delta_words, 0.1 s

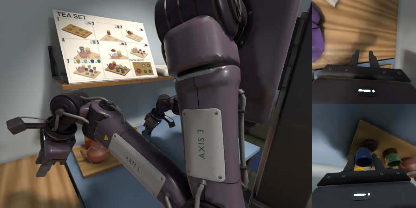R -30 428 796, -37 91 19, -44 1 -90, 50. L -290 312 382, -51 86 7, -50 -36 79, 30. Base. Camera 502, 1 31 95, 100 -5 0

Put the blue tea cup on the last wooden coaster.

R left 10 down 6 near 12 ccw 2 close 6 L right 0 B500500500
